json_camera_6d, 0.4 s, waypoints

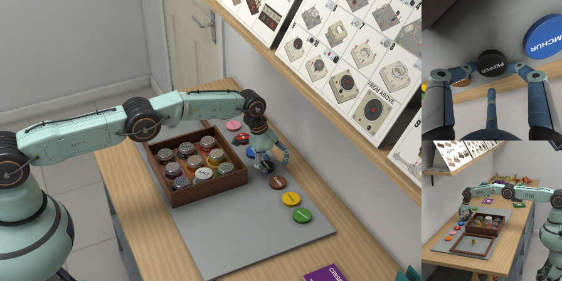R 202 77 1747, 32 75 58, 57 -64 52, 63, tips 0 -38 146, 31 21 149, -37 21 147. Base. Camera 2052, -5 -78 -62
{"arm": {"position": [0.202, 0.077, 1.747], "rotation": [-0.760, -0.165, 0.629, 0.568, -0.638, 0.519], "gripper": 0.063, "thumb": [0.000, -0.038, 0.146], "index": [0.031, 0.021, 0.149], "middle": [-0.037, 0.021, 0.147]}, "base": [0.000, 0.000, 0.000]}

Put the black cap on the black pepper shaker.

{"arm": {"position": [0.202, 0.073, 1.744], "rotation": [-0.759, -0.164, 0.630, 0.569, -0.638, 0.519], "gripper": 0.049, "thumb": [0.000, -0.035, 0.143], "index": [0.024, 0.013, 0.148], "middle": [-0.037, 0.021, 0.147]}, "base": [0.000, 0.000, 0.000]}
